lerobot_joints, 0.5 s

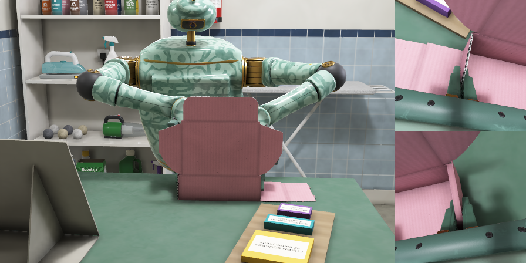R joints 103 15 -103 101 82 -92 123, 563 -14 41, 53 0 -85, -2 -100 -1, 9. L joints 110 46 -118 116 62 -69 107, 579 206 25, 61 -2 -79, -3 -100 0, 2. Torso joints 231. Base. Camera 1890 57 500, -97 -2 -24, -2 100 0
{"right_j1.pos": 103.2, "right_j2.pos": 14.6, "right_j3.pos": -103.4, "right_j4.pos": 101.0, "right_j5.pos": 82.4, "right_j6.pos": -92.0, "right_j7.pos": 122.8, "right_grip.pos": 8, "left_j1.pos": 109.9, "left_j2.pos": 45.9, "left_j3.pos": -118.2, "left_j4.pos": 115.9, "left_j5.pos": 61.6, "left_j6.pos": -69.3, "left_j7.pos": 106.9, "left_grip.pos": 2, "t1.pos": 230.8, "forward.pos": 0.0, "left.pos": 0.0, "turn_left.pos": 0.0}

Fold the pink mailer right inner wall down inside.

{"right_j1.pos": 101.4, "right_j2.pos": 14.4, "right_j3.pos": -104.0, "right_j4.pos": 100.1, "right_j5.pos": 80.6, "right_j6.pos": -90.5, "right_j7.pos": 121.6, "right_grip.pos": 8, "left_j1.pos": 109.8, "left_j2.pos": 45.5, "left_j3.pos": -118.3, "left_j4.pos": 115.3, "left_j5.pos": 61.9, "left_j6.pos": -70.0, "left_j7.pos": 107.5, "left_grip.pos": 0, "t1.pos": 230.3, "forward.pos": -0.1, "left.pos": 0.0, "turn_left.pos": 0.0}
